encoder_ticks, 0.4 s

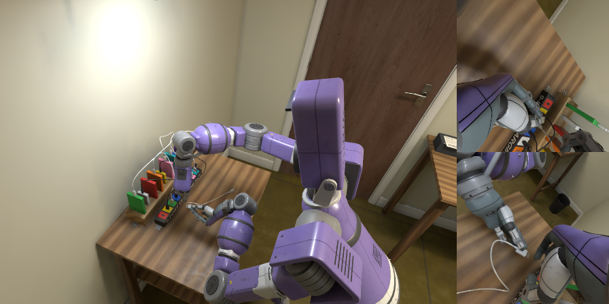R joints 108 22 -73 75 93 -90 -56, 544 -53 180, 9 -31 -95, -29 90 -32, 16, tips 17 25 107, 17 68 108, 7 43 74, -10 40 66. L joints 66 12 -74 114 -13 -105 -131, 498 -24 129, 99 -14 -7, 1 -38 93, 0, tips 17 -42 123, 24 -50 125, 6 -55 126, -10 -43 55. Torso joints 401. Base. Camera 179 590 1049, 24 -71 -66, -92 -38 8
3279,2303,1212,2905,3105,1029,1414,16,17,25,107,17,68,108,7,43,74,-10,40,66,2798,2181,1205,3347,1897,855,559,0,17,-42,123,24,-50,125,6,-55,126,-10,-43,55,401,0,0,2048

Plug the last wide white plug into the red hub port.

3243,2255,1193,2870,3082,1052,1449,15,17,25,107,17,68,108,7,44,73,-10,40,66,2797,2181,1206,3347,1897,856,560,0,16,-55,118,22,-44,122,6,-45,121,-10,-43,55,401,0,0,2048
